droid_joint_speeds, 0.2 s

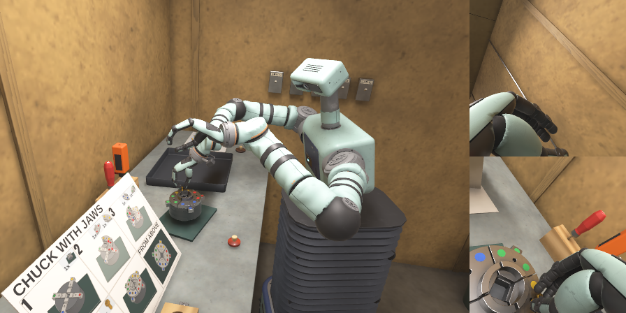R joints 110 27 -83 81 89 -90 109, 601 62 117, 0 0 -100, 100 1 0, 3, tips 13 32 105, 20 48 105, 6 47 105. L joints 70 86 -26 125 49 -89 105, 592 321 385, 81 12 -58, -54 -25 -81, 20, tips 13 -23 105, 17 -56 105, 3 -55 105. Torso joints 160. Base. Camera 505 1027 678, -8 -91 -41, -100 6 6

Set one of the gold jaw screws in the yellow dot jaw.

[-0.01, -0.01, 0.00, -0.02, -0.01, 0.01, -0.01, 0.99, 0.000, 0.000, 0.000, 0.000, 0.000, 0.000, 0.000, 0.000, 0.000, 0.00, 0.00, 0.00, 0.00, 0.00, 0.00, 0.00, 0.75, 0.000, 0.000, 0.000, 0.000, 0.000, 0.000, 0.000, 0.000, 0.000, 0.000, 0.000, 0.000, 0.00]
